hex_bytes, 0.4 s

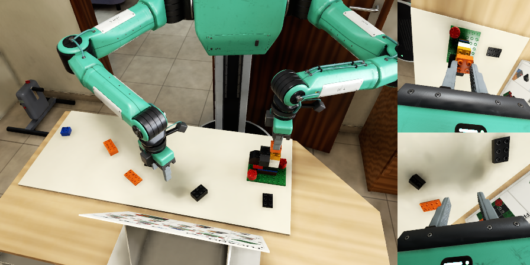R -153 766 554, 1 100 0, 69 -1 -73, 52. L 202 704 605, -1 100 0, -17 0 -98, 25. Base. Camera 877, -4 73 68, 100 5 0

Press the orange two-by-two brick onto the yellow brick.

7FD80380180080080087E8E27E38837F5811850FFF800800800
